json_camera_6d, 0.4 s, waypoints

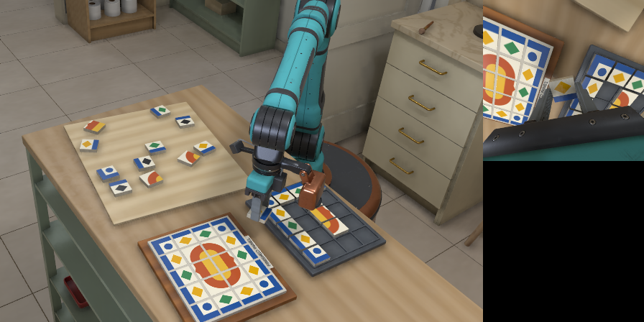R 43 110 1347, -10 79 60, 41 -52 75, 44. Camera 1824, 9 -80 -60
{"arm": {"position": [0.043, 0.110, 1.347], "rotation": [-0.906, -0.320, 0.277, 0.412, -0.516, 0.751], "gripper": 0.044}}

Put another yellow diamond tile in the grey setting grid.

{"arm": {"position": [0.203, 0.139, 1.339], "rotation": [-0.654, -0.502, 0.566, 0.751, -0.338, 0.567], "gripper": 0.035}}
